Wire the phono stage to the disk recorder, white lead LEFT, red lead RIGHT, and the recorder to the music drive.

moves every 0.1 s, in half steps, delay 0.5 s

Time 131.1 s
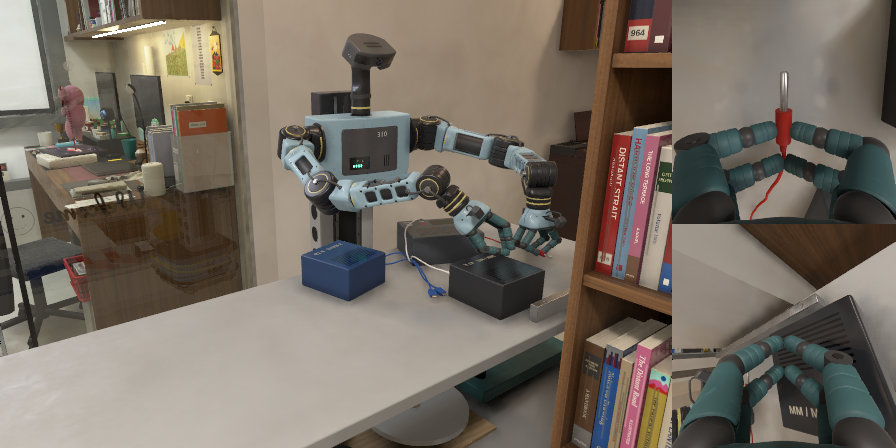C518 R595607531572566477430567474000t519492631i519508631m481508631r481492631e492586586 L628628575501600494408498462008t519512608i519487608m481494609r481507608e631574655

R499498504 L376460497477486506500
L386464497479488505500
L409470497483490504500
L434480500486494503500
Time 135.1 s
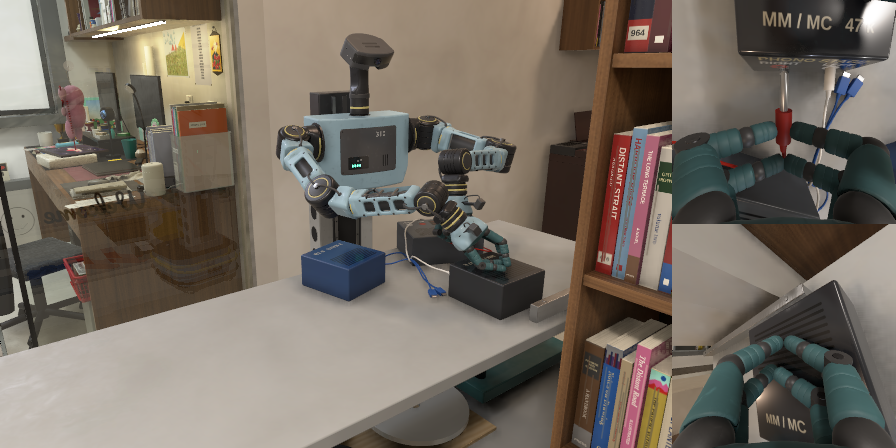C518 R593617531571567479430566473000t519492631i519508631m481495627r481485633e493589587 L577623573501598481418490444008t519512608i519487608m481494609r481506608e622576645

L514502482
L511500487
hold
hold
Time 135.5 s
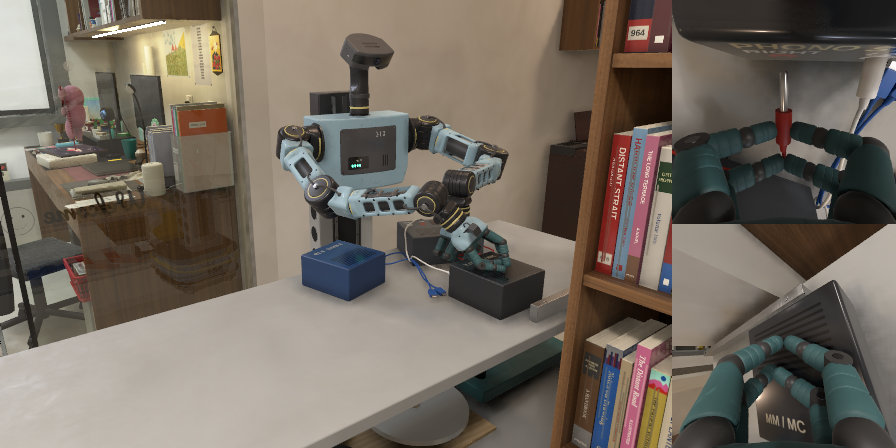C518 R593617531571567479430566473000t519492631i519508631m481495627r481485633e493589587 L578635572501600498418500443008t519512608i519487608m481494609r481506608e615579640

hold
hold
hold
L504502501
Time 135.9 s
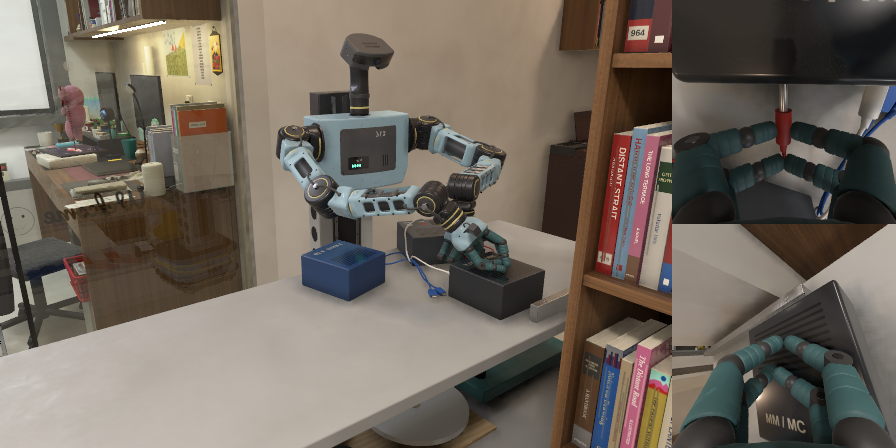C518 R593617531571567479430566473000t519492631i519508631m481495627r481485633e493589587 L580635569501600499418500443008t519512608i519487608m481494609r481506608e613579639

L506502499
hold
L504502499
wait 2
Rm500520506 L508502492t500490492i500516487m500516486r500484486
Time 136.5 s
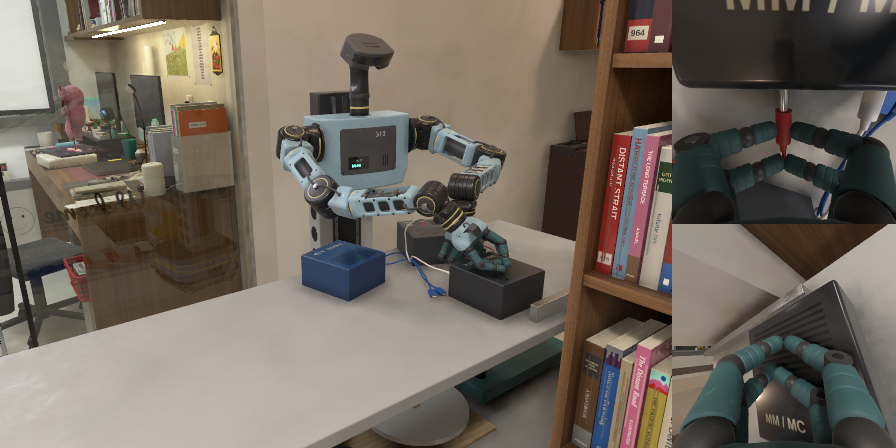C518 R593617531571567479430566473000t519492631i519508631m481495627r481485633e493589587 L580635569501600498418500443008t519512608i519487608m481494609r481506608e613579639

L515500484t500484485i500523476m500523474r500478474
R507526504m500521507 L519500477t500482482i500525471m500525468r500476469
R505530503m500523508 L522500472
R505532503m500525508 L522502470t500483484
R505534503m500526509 L523500470
L518500481m500523469
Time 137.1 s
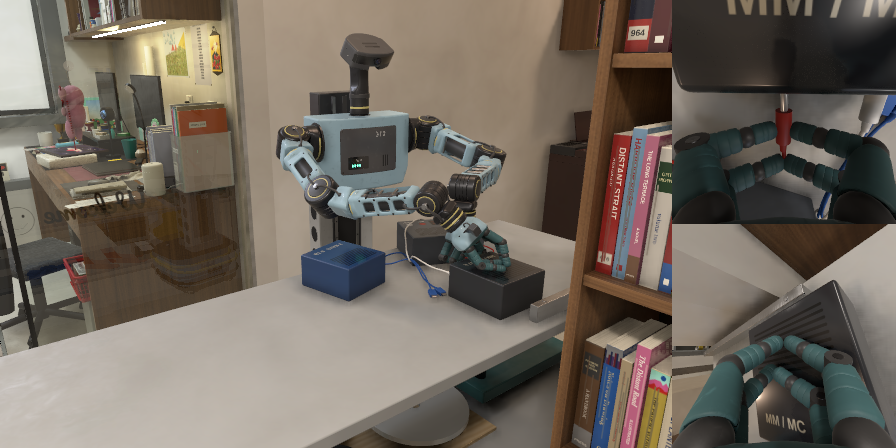C518 R593617531571567479430566473000t519492631i519508631m481495627r481485633e493589587 L581636569501600499418500443008t519511608i519488608m481494609r481506608e613579638

R505530503 L509500494
L502500500
R503528503 L497500505
R501526504
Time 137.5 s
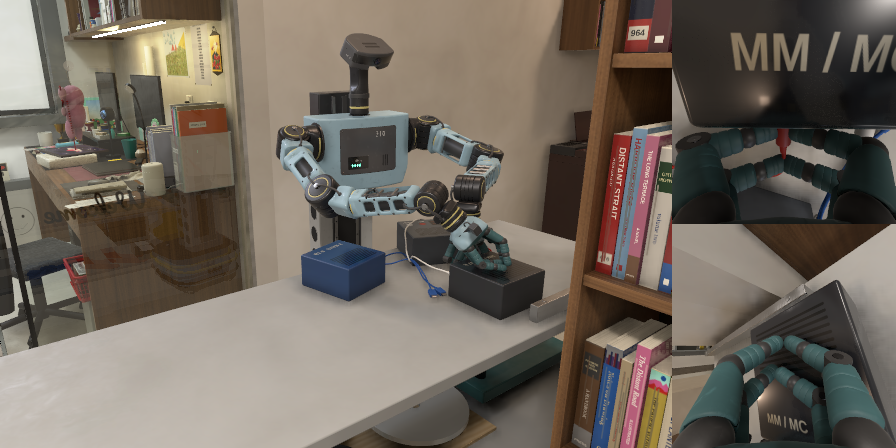C518 R594617532572566478430566472000t519492631i519508631m481497627r481486633e493589587 L583636565501600499418500443006t519510606i519488608m481495608r481505607e611578637

hold
hold
hold
hold
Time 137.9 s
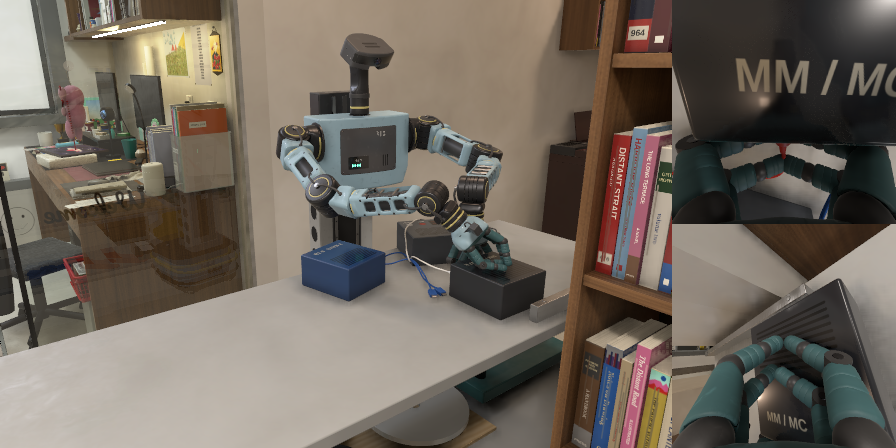C518 R594617532572566478430566473000t519492631i519508631m481497627r481486633e493589588 L585636564501600498418500443006t519510606i519488608m481495608r481505607e610578636

hold
hold
hold
hold
hold
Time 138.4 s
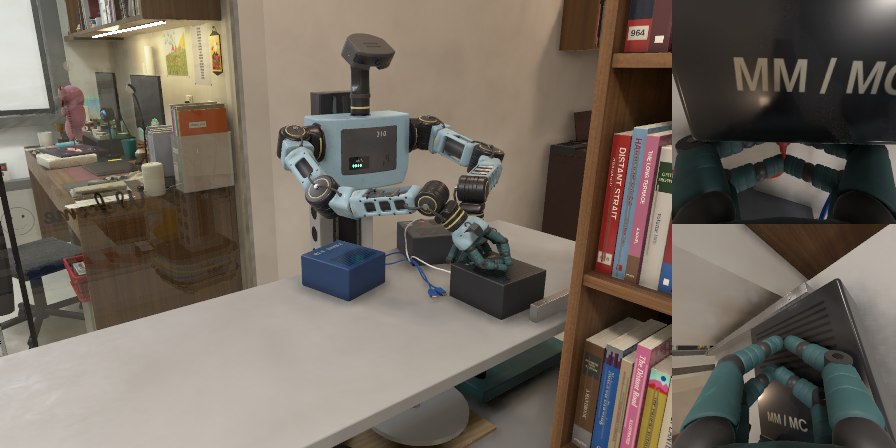C518 R594617532572566479430566473000t519492631i519508631m481497627r481486633e493590587 L584636565501600498418500443006t519510606i519488608m481495608r481505607e611578637

hold
hold
hold
hold
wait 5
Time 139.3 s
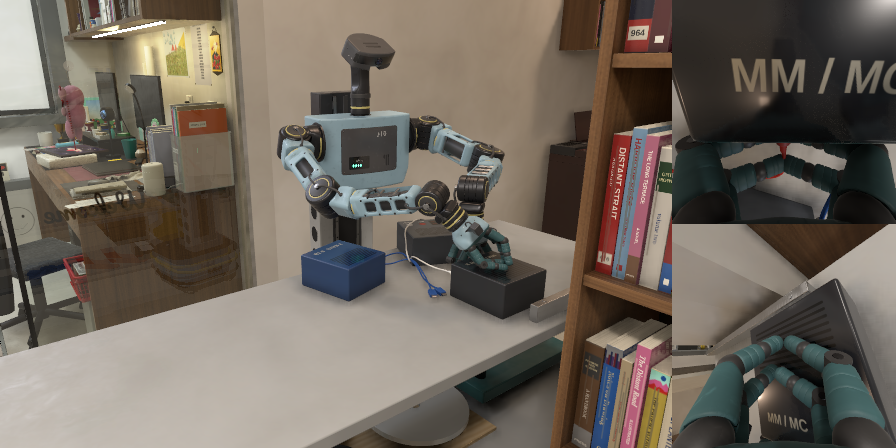C518 R595617532572566479430566473000t519492631i519508631m481497627r481486633e493590588 L584636565501600498418500443006t519510606i519488608m481495608r481505607e611578637

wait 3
Rm500526509
hold
hold
Rm500526509
hold
hold
Rm500526509
hold
hold
Rm500525509
hold
hold
Rm500525508
Rm500524508
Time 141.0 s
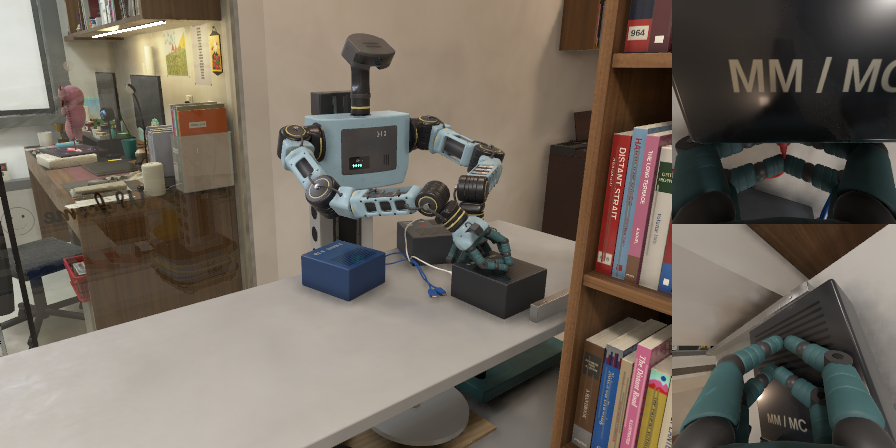C518 R595617532572566479431567473000t519492631i519508631m481495627r481485633e493590588 L584636565501600498418500443006t519510606i519488608m481495608r481505607e611578637

hold
Rm500523508
hold
hold
Rm500522507
hold
hold
Rm500521507
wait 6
Rm500520506
hold
hold
hold
hold
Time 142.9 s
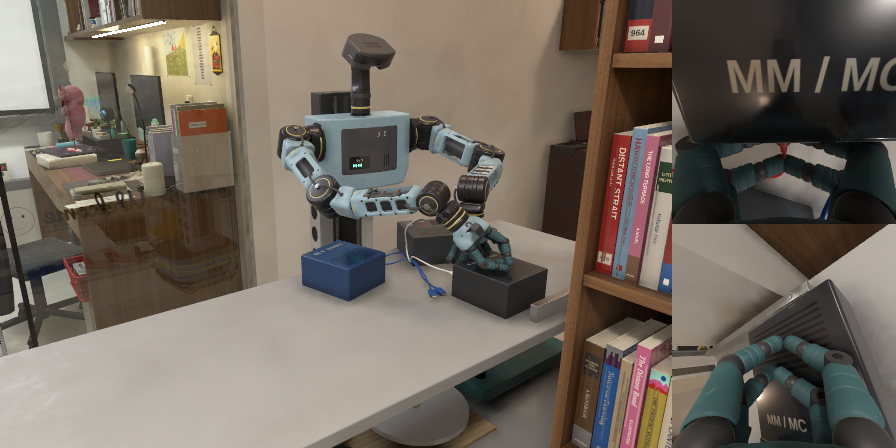C518 R595617532572566478430566473000t519492631i519508631m481495627r481485633e493590588 L585636565501600498418500443006t519510606i519488608m481495608r481505607e611578637

Rm500521507
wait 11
Rm500522507
hold
hold
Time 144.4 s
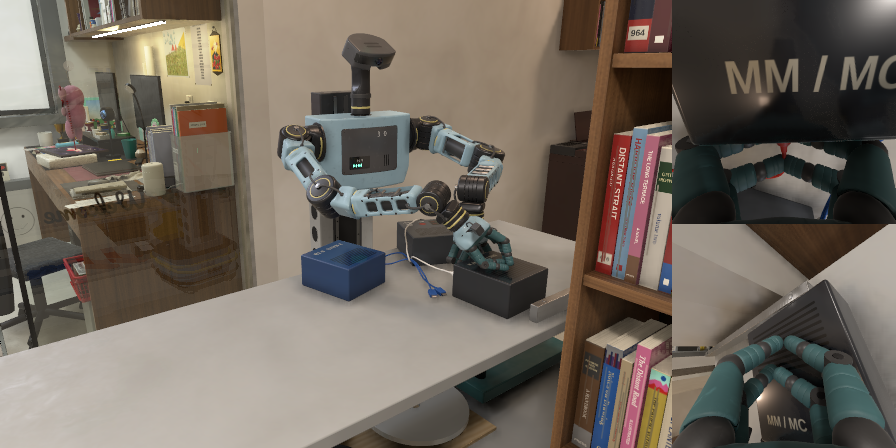C518 R595617532571566478430566473000t519492631i519508631m481495627r481485633e493590588 L585636565501600498418500442006t519510606i519488608m481495608r481505607e611578637

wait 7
R498520500 L498500499
R505514505 L504500501
R515514511 L512500507
R525514517m500523508 L519500512
R530516522m500525508 L527500516
R534516523m500526508 L531500519
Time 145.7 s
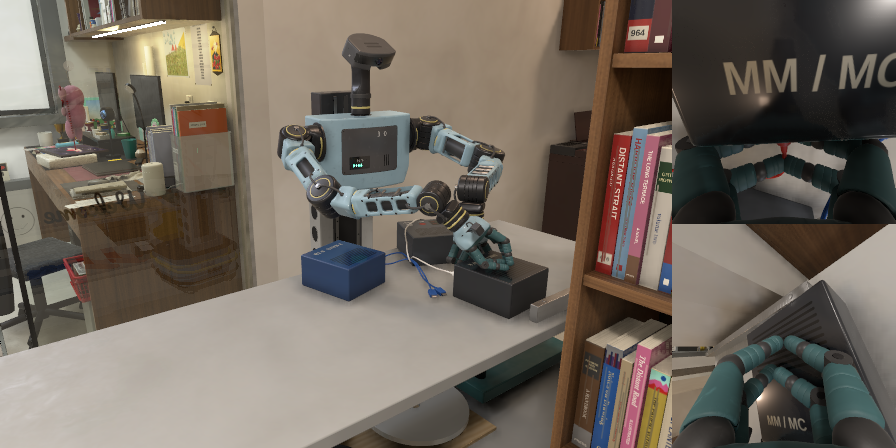C518 R595617533571566478430566473000t519492631i519508631m481495627r481485633e493590588 L585636565501600498418500442006t519510606i519488608m481495608r481505607e611578637

R529518518 L531500517
R522518513m500526508 L526500514
Rm500526508 L517500510
hold
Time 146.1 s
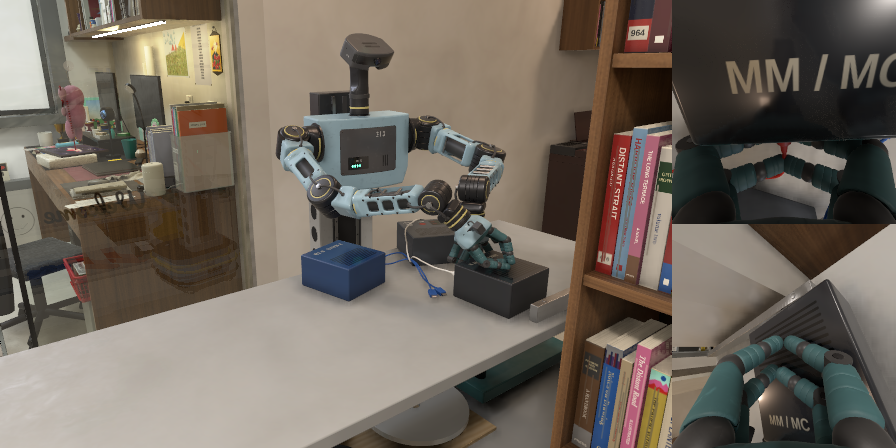C518 R597617534572566478431567474000t519492631i519508631m481499627r481487633e495589589 L586636566501600498418500443006t519510606i519488608m481495608r481505607e613578638

hold
R507520502
hold
hold
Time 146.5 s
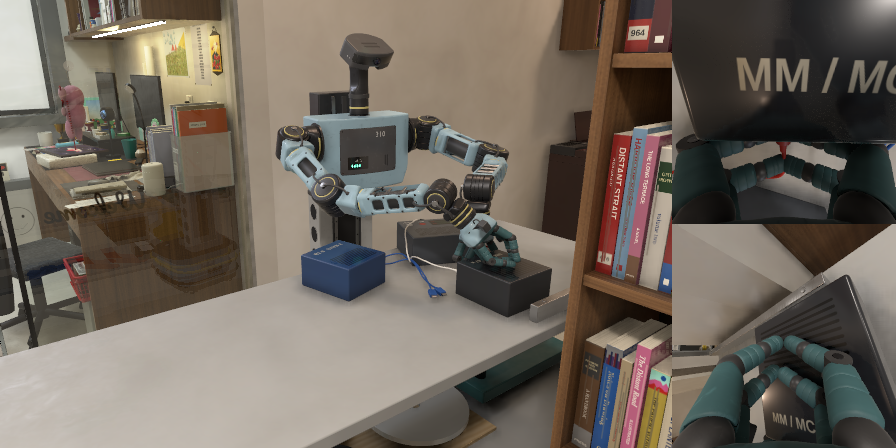C518 R600616536572566478431567473000t519492631i519508631m481500627r481488632e497589589 L589636568501600499417500444006t519510606i519489608m481495608r481505607e616578640

L505502503
hold
hold
Lt500485486i500523474m500522473r500478474
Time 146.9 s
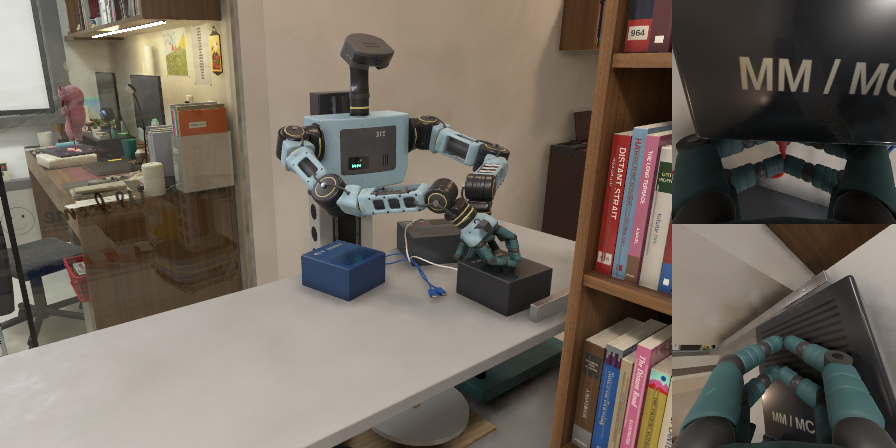C518 R601616536572566478431567473000t519492631i519508631m481500627r481488632e498589589 L590635568501600499417500444006t519510606i519489608m481495608r481505607e616578641

Lt500494494i500514487m500511487r500489488
Lt500507501i500497498m500491498r500509499
Lt500512503i500489501m500482501r500518502
Lt500513503i500487501m500480502r500520502
Li500489502
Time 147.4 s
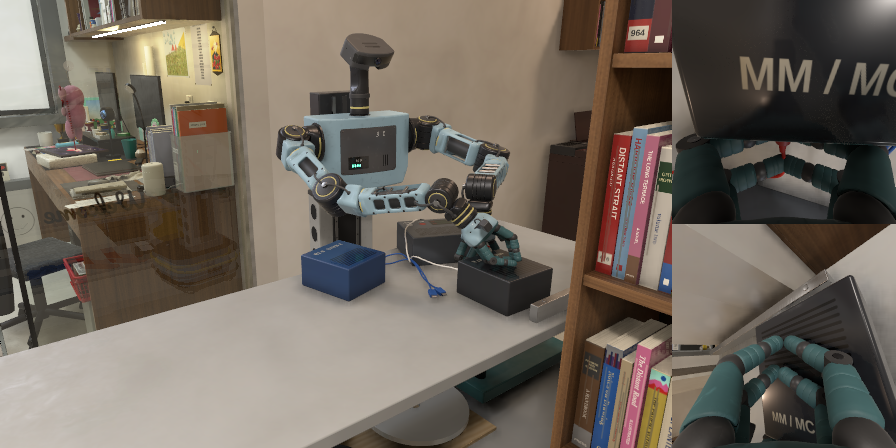C518 R601616537572566478431567473000t519492631i519508631m481500627r481488632e498589590 L591636569501600498417500444006t519510606i519488608m481495608r481505607e617578641

Lt500503501i500495501m500494501r500506501
Li500499501m500499500r500501500
Lt500499500m500501500r500499500
hold
Lr500499500
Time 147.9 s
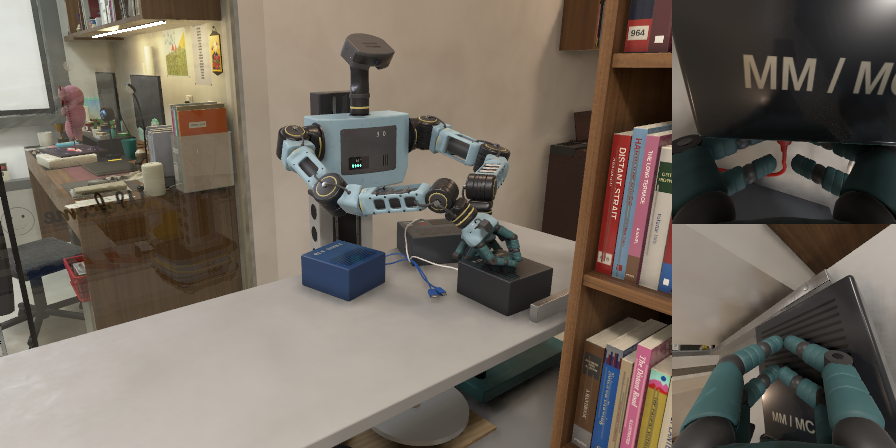C518 R601616537572566478431567473000t519492631i519508631m481500627r481488632e498589590 L591636569501600498418500443028t519523609i519479608m481479609r481521609e617578641

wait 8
L500500498
hold
hold
hold
hold
hold
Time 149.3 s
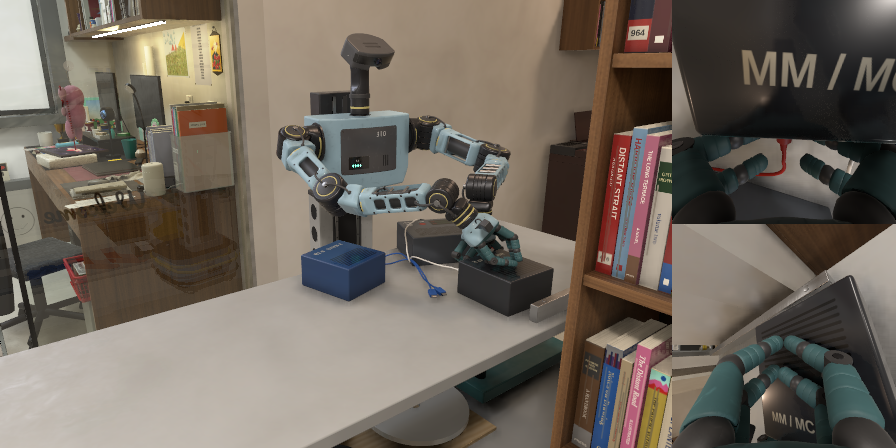C518 R601616536572566478431567473000t519492631i519508631m481500627r481488632e498589590 L591636569501600498418500443031t519524609i519476609m481477609r481523609e617578641

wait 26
R500494502t500493500i500509500m500531505r500495499 L500478502
R499470502498500500500t500483492i500520488m500530490r500484487 L503454503
R488444511491496506500t500481482i500520482m500527486r500484481e482482484 L509428512497506497500
R471434524484490512500t500486483i500514483m500518486 L516416525493512496500
R456446538478484518500t500495488i500504488m500504489r500496488 L529426542486522491500
R446470548473478525500t500503493i500497492m500497493r500502492 L542446556481528490500
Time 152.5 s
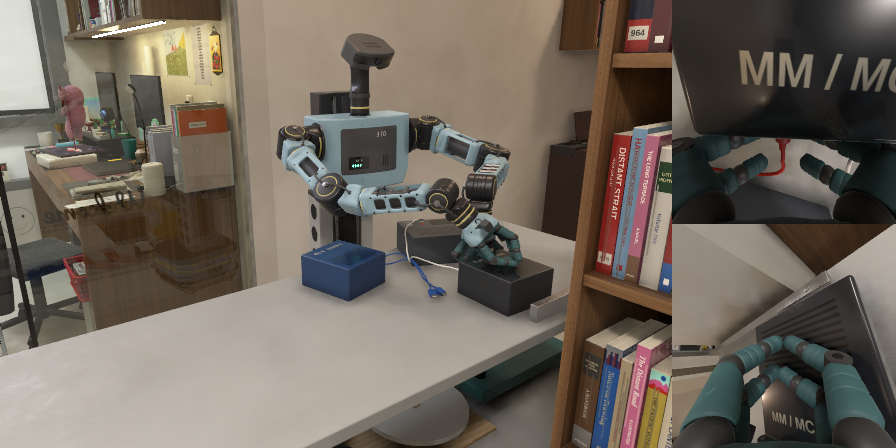C518 R602616536572566478431567473000t519492631i519508631m481500627r481488632e498589590 L591636568501600498418500443031t519524609i519476609m481477609r481523609e617578641

R442492551470476528500t500506496i500494495m500494496r500506495 L550464562478532487500
R442502551470474530500t500505497i500492496m500492496r500508496 L554472563478534487500
R440506551473472531500t500501499i500499499m500499499r500500499 L552474563480536484500
R440504551473472533500t500501499i500499499m500499499r500501499 L553476565481534482500
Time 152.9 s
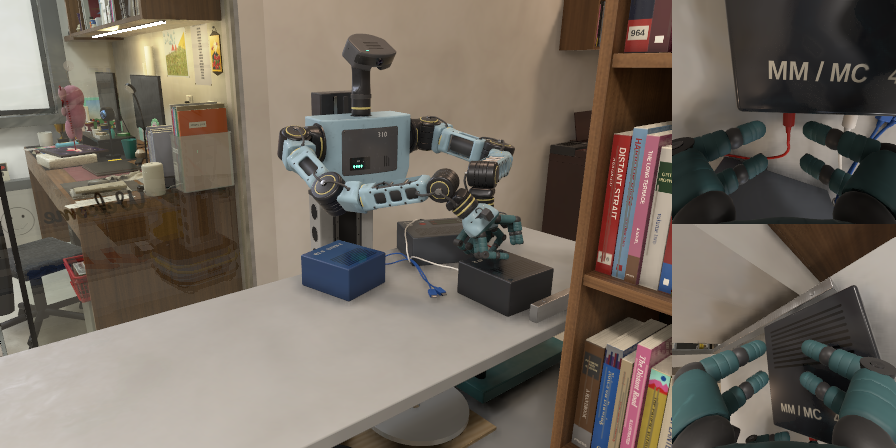C518 R599608538570568477429562467038t519473615i519527615m481527615r481474616e493587586 L593624571502600495415500447031t519524609i519476609m481477609r481523609e623573645

R439504552475472533500m500501500e460486487 L551476566481534480500
R440504551475472533500t500501500 L550476564481532480500
R440504550477470532500 L547478559483530481500
R440504550477470532500 L541482550488526482500
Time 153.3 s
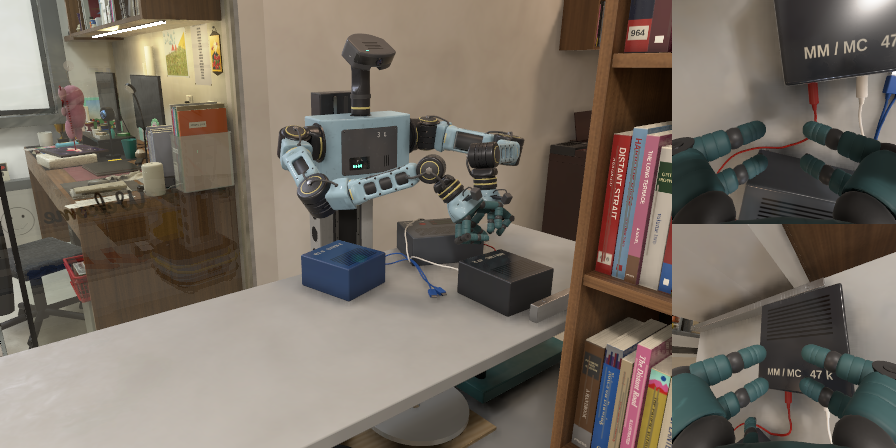C518 R589606547562574473426543448027t519478609i519521609m481521609r481479609e484588584 L602617581508598481407501464031t519524609i519476609m481477609r481523609e635571660

R445504544480474529500 L529486536490518486500
R454504538484478527500 L518490524494512491500
R467502526488484519500 L507494513497506495500
R478500518493488514500 L501498506
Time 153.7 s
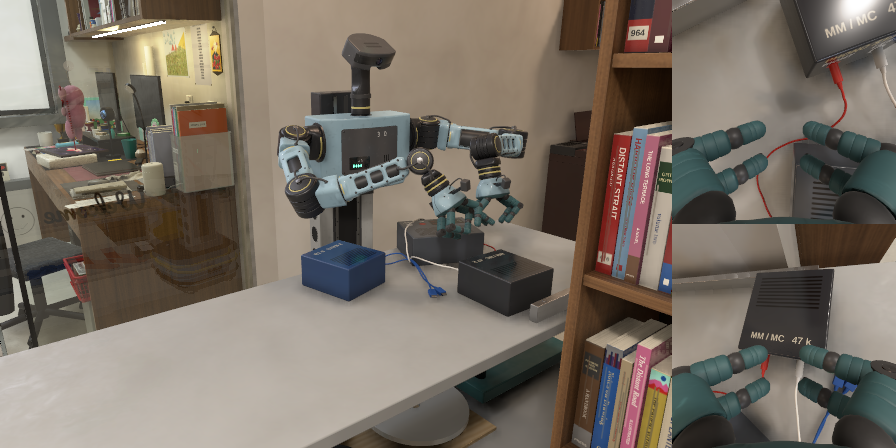C518 R580607554553579470430522432027t519479609i519521609m481521609r481479609e478586582 L610613590513594468402508481031t519524609i519476609m481477609r481523609e641569673

R488500509
hold
hold
hold
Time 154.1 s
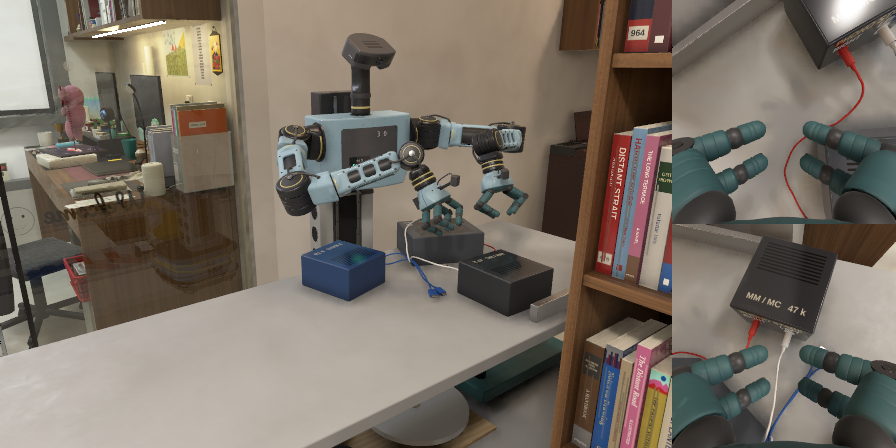C518 R571608562544584467440501420026t519479609i519521609m481521609r481479609e473585581 L616610597517590460401516493031t519524609i519476609m481477609r481523609e643567686

hold
hold
L496498501
hold
